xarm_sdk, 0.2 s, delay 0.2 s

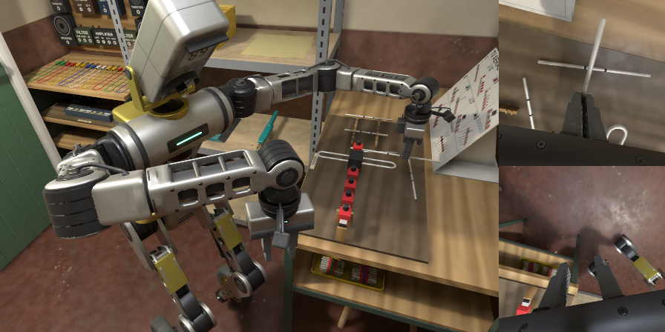R 456 -50 1010, 0 0 -100, -54 -84 0, 35. L 421 545 903, 0 0 -100, 45 -89 0, 4. Base. Camera 743 -359 1547, -60 52 -61, 68 73 -5
right.set_servo_cartesian([455.5, -49.9, 1010.3, -180.0, 0.0, -32.5])
right.set_gripper_position(268)
left.set_servo_cartesian([421.1, 544.7, 903.3, -180.0, 0.2, 26.8])
left.set_gripper_position(35)
base.move(0.0, 0.0, 0.0)

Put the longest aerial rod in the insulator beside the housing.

right.set_servo_cartesian([455.1, -49.9, 1010.6, -179.9, 0.0, -32.5])
left.set_servo_cartesian([367.9, 518.1, 904.1, -180.1, 0.3, 26.9])
left.set_gripper_position(1)
